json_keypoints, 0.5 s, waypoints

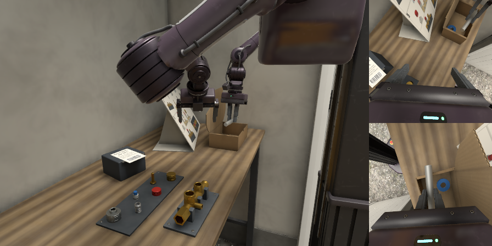R 252 -407 974, 4 19 -98, 96 -27 -1, 16. L 339 -125 1047, 15 -49 -86, -96 -29 0, 110. Base. Camera 113 692 1276, 31 -91 -28, -95 -31 -2
{"right": {"points": [246.4, -429.3, 1091.4, 233.9, -401.9, 973.9, 269.1, -411.7, 973.5]}, "left": {"points": [321.3, -66.2, 1150.5, 276.6, -143.7, 1047.4, 401.1, -106.6, 1047.4]}, "base": [0.0, 0.0, 0.000]}

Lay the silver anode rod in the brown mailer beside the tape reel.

{"right": {"points": [248.0, -489.3, 1075.4, 240.0, -465.0, 957.7, 260.1, -467.4, 957.6]}, "left": {"points": [321.1, -65.7, 1150.0, 276.3, -143.2, 1046.9, 400.9, -106.1, 1046.9]}, "base": [-0.3, 0.2, 0.000]}
